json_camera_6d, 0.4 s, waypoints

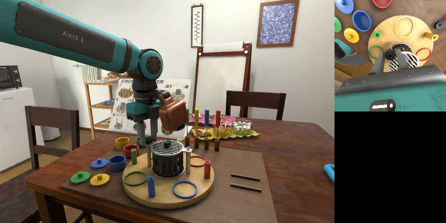R -59 86 575, 3 96 27, 76 -19 62, 33. Camera 359, -3 -96 -27
{"arm": {"position": [-0.059, 0.086, 0.575], "rotation": [-0.645, -0.187, 0.741, 0.764, -0.190, 0.617], "gripper": 0.033}}

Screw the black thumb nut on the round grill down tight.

{"arm": {"position": [-0.058, 0.085, 0.575], "rotation": [-0.979, 0.077, -0.188, -0.202, -0.257, 0.945], "gripper": 0.033}}
